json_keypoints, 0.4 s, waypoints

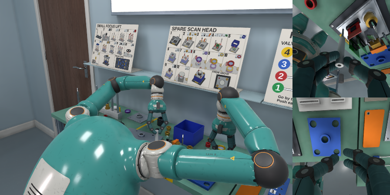R 354 -354 154, 1 0 -100, -1 -100 0, 7, tips 0 -13 146, 12 12 147, -12 12 147. L 340 -53 149, -35 -29 -89, 70 -71 -5, 6, tips 0 12 145, 12 -11 146, -12 -12 147. Base. Camera -410 -595 651, 73 59 -34, 63 -77 0
{"right": {"points": [353.3, -354.0, 273.9, 354.3, -340.1, 153.9, 354.0, -367.4, 153.9], "thumb": [0.0, -12.7, 145.6], "index": [11.5, 11.6, 147.0], "middle": [-11.5, 11.7, 147.0]}, "left": {"points": [382.3, -17.2, 255.2, 349.0, -61.8, 148.1, 330.7, -43.3, 149.3], "thumb": [0.0, 11.6, 145.5], "index": [11.5, -11.1, 146.4], "middle": [-11.5, -11.9, 146.9]}, "base": [0.0, 0.0, 0.000]}

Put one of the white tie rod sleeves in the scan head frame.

{"right": {"points": [353.4, -354.0, 273.6, 354.6, -340.1, 153.6, 354.0, -367.5, 153.6], "thumb": [0.0, -11.9, 145.5], "index": [11.5, 11.1, 147.0], "middle": [-11.5, 12.2, 147.1]}, "left": {"points": [382.2, -17.7, 217.7, 347.8, -59.2, 110.0, 333.7, -45.1, 110.9], "thumb": [0.0, 4.9, 142.5], "index": [11.5, -7.4, 144.4], "middle": [-11.5, -6.6, 144.9]}, "base": [-0.1, 0.1, 0.000]}
